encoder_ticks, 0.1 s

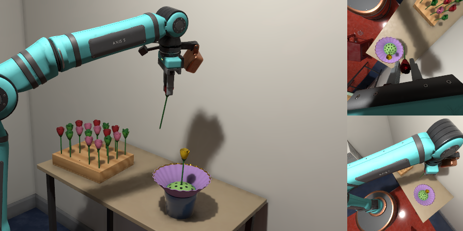R joints 35 0 76 7 98 17, 562 -313 424, 14 4 -99, 76 63 13, 25. Base. Camera -539 -761 735, 88 34 -32, 38 -93 6
2441,2049,2915,2124,3167,2244,25,0,0,2048

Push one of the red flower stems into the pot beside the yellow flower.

2530,2091,2855,2152,3205,2166,23,0,0,2048
